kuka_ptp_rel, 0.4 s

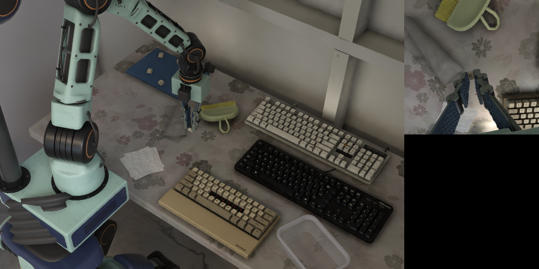R joints -23 22 -39 123 22 42 -41, 415 -71 77, 0 1 -100, 18 -98 -1, 12. Torso joints 251. Base. Camera -599 -873 1332, 56 42 -71, 60 -80 0

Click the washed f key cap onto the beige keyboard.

PTP_REL {A1 11.43, A2 -3.84, A3 -5.02, A4 6.75, A5 -0.18, A6 -2.66, A7 -11.88}
GRIP(0.0)
